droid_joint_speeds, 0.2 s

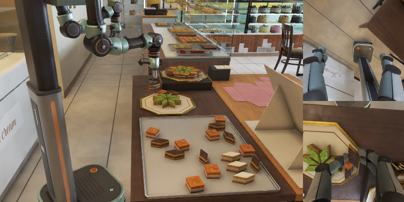R joints -3 -5 95 -5 -92 -61, 400 -207 72, 0 0 -100, 49 87 0, 23, tips 0 -21 146, 12 18 146, -12 20 147. L joints 7 -4 108 -5 -115 89, 437 219 202, 0 0 -100, 0 -100 0, 126, tips 0 75 145, 12 -74 147, -12 -74 147. Torso joints 945. Base. Camera -428 -1210 546, 58 71 -41, 78 -63 1

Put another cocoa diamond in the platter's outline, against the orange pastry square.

[0.02, 0.02, -0.19, 0.02, 0.17, 0.04, 0.85, 0.000, 0.000, 0.000, 0.000, 0.005, 0.001, 0.000, 0.000, 0.000, 0.00, 0.00, 0.00, 0.00, 0.00, 0.00, 0.00, 0.000, 0.000, 0.000, 0.000, 0.000, 0.000, 0.000, 0.000, 0.000, 0.000, 0.000, 0.000, 0.00]
